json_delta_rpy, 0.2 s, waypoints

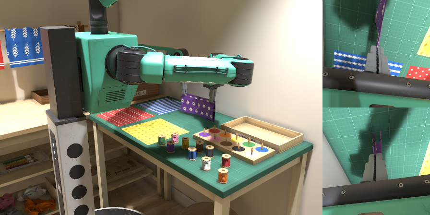R 611 -68 930, 0 12 -99, -99 -15 -2, 2. L 582 138 929, 3 -15 -99, -99 -15 -1, 2. Base. Camera -409 -1254 1395, 49 81 -31, 85 -52 -2

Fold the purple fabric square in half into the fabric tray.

{"right": {"position": {"x": 5.6, "y": -16.8, "z": 17.1}, "rotation": {"roll": 0.4, "pitch": -1.3, "yaw": -0.5}, "grip": 0.00}, "left": {"position": {"x": 5.6, "y": -16.8, "z": 17.0}, "rotation": {"roll": 0.4, "pitch": -1.3, "yaw": -0.5}, "grip": 0.00}}
